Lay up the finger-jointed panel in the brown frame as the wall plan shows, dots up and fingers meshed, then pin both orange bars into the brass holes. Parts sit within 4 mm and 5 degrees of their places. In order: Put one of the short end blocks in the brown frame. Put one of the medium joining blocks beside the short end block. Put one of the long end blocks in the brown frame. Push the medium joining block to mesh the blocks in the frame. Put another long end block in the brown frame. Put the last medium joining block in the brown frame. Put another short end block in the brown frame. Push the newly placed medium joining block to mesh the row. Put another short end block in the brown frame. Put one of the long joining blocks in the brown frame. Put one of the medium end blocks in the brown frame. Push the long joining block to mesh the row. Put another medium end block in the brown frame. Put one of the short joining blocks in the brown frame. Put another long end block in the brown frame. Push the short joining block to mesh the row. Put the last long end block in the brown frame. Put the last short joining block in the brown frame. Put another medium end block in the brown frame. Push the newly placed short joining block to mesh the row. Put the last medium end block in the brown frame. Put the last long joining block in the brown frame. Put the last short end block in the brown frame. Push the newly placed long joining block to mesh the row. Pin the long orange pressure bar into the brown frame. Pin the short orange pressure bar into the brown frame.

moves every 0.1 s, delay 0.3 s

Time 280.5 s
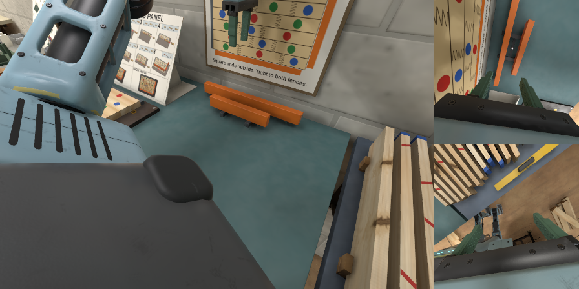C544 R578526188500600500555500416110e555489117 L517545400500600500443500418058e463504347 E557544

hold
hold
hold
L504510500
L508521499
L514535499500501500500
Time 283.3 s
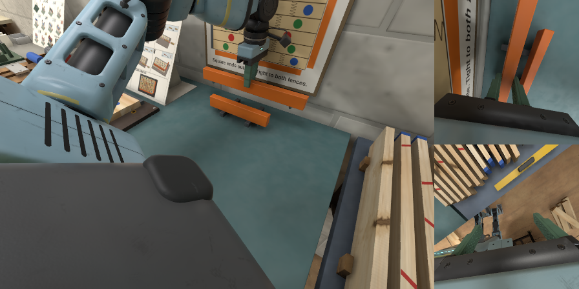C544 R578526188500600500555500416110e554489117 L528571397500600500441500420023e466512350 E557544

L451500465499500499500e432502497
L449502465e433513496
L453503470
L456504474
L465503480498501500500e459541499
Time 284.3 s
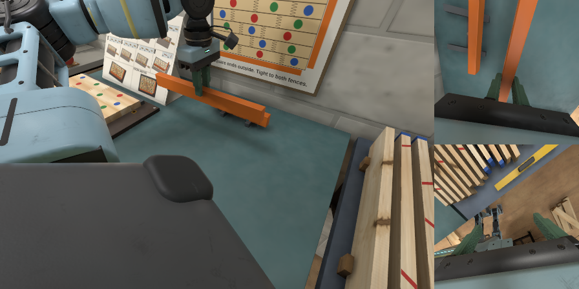C544 R578526188500600500555500416110e555489117 L489569373500600500440500420023e417527347 E557544

L493500497
L493500497
L493499498
L494499498
L494499497
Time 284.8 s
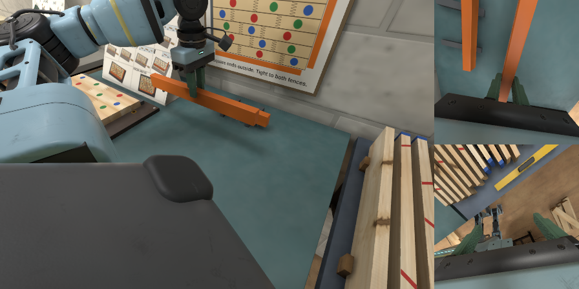C544 R578526188500600500555500416110e555489117 L485569372500600500440500420023e415535348 E557544

L494500496
L494500497
L493499498e499516500
L492500498e498512499
L492500497499500500500e496507498
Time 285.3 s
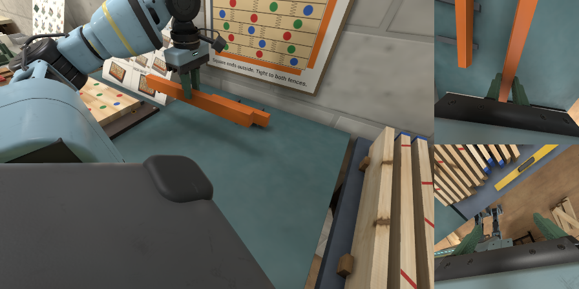C544 R578526188500600500555500416110e555489117 L482570371500600501440500420023e414546348 E557544

L492499498e494503497
L491499498500499500500e494499497
L491500498e492499496
L491499499e492498496
L490498499e491498496
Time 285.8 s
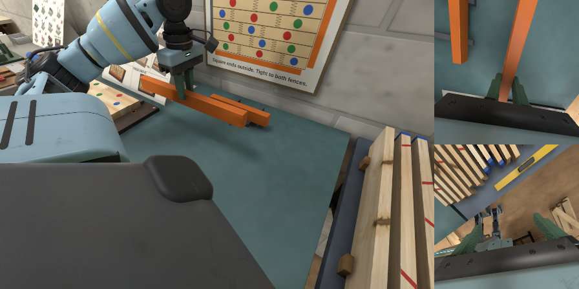C544 R578526188500600500555500416110e555489117 L478570370500600500440500420023e412550347 E557544

L490498499e492498496
L491498499500500501500e492499496
L491498499e493500496
L490499498e492501495
L490499498e491501495
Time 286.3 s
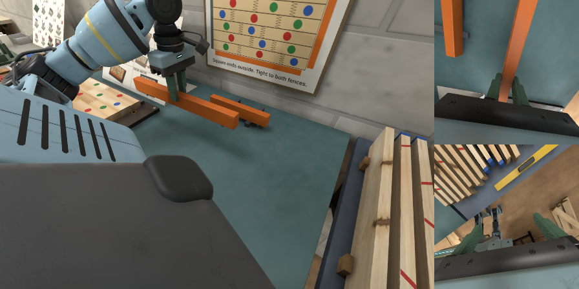C544 R578527188500600500555500416110e555489117 L473571369500600500440500420023e408549344 E557544

L491499499501499500500e492501495
L491499499e492500495
L491498499500500500500e493500495
L491499498e492499495
L491499498
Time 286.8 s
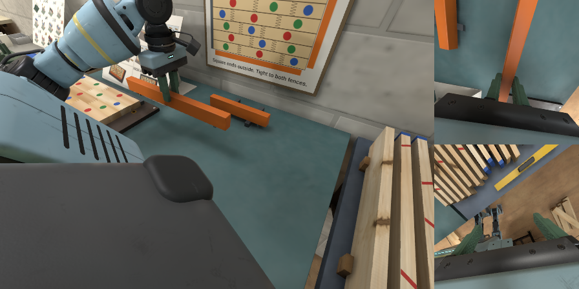C544 R578526188500600500555500416110e555489117 L468571369500600500441500419023e403550341 E557544

L489499499
L472500499e481503484
Re500500500 L450502500e467502468
L438503501e462501461
L436503504e467500461
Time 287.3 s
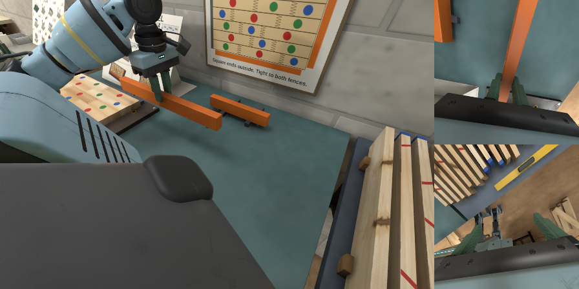C544 R578526188500600500555500416110e554489117 L460571368500600500440500420023e397550336 E557544

L436503506501499501500e473503464
L436503507e478495465
L436503508e481491467
L436502508
L436503506
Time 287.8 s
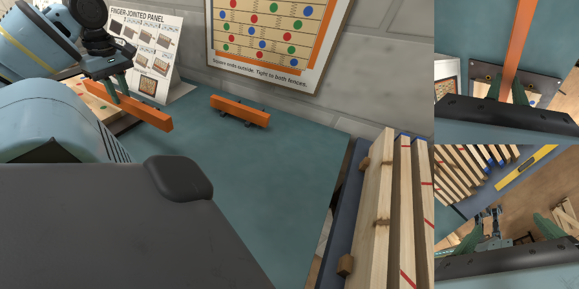C544 R578527188500600500554500416110e555489117 L427574371500600500440500420023e381550316 E557544

L437503505500500501500
L436503503
L436503502
L436504499
L438504497500499501500
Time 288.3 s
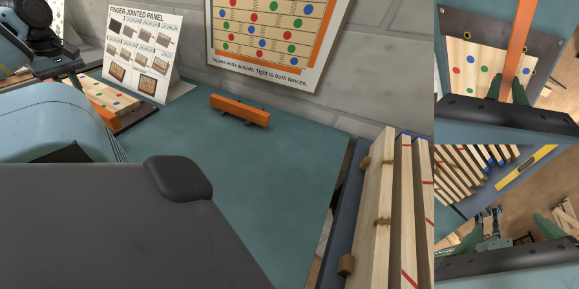C544 R578526188500600500555500416110e554489117 L393576374501600500440500420023e375549304 E557544

L440503496
L445503496
L459503496
L473502497
L486500499
